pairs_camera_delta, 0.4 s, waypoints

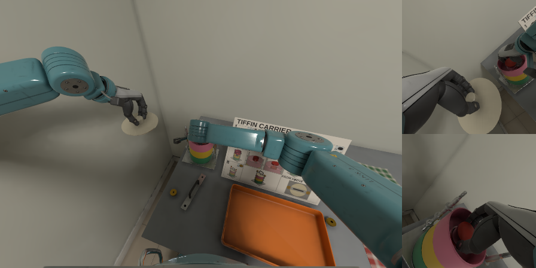R -1 15 644, 10 57 82, 1 -82 57, 45, tips 15 17 124, 21 76 126, 4 76 126. L -217 -54 471, 0 69 72, -26 69 -67, 20, tips 15 -28 124, 21 -63 125, 4 -62 125. Base. Head 0 46. Camera 629, 0 -69 -72

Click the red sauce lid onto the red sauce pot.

R: position x=+0 y=+1 z=-1 grip=-15 thumb thumb_x=+1 thumb_y=+8 thumb_z=-1 index index_x=+0 index_y=-5 index_z=+0 middle middle_x=+0 middle_y=-4 middle_z=-1 | L: position x=+0 y=+0 z=+0 grip=-15 thumb thumb_x=+0 thumb_y=-15 thumb_z=-4 index index_x=-1 index_y=+9 index_z=-2 middle middle_x=+1 middle_y=+8 middle_z=-3 | base forward=+0 left=+0 turn_left=+0.0 | head pan=+0.1 tilt=+0.0
